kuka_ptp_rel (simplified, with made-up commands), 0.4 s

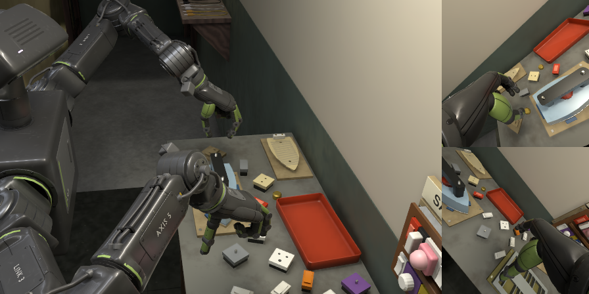R joints 123 69 -100 126 88 -71 41, 416 -224 156, 1 -1 -100, 94 34 0, 96, tips 15 -12 123, 23 106 124, 6 106 125, -10 40 66, -21 39 60. L joints 130 49 -114 122 80 -69 73, 454 167 144, 0 0 -100, -100 3 0, 36, tips 15 -21 124, 23 -72 125, 6 -72 125, -10 -41 65, -21 -38 58. Torso joints 270. Base. Camera 271 -856 782, 15 82 -55, 99 -16 3

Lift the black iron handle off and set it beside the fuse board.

R: PTP_REL {A1 0.02, A2 -0.06, A3 0.04, A4 0.04, A5 -0.01, A6 -0.05, A7 0.09}
L: PTP_REL {A1 -1.02, A2 -14.59, A3 3.82, A4 -1.85, A5 1.86, A6 -3.30, A7 13.91}
L: GRIP(35.9)
L: SET_little({little_x -0.6, little_y -1.4, little_z 1.5})
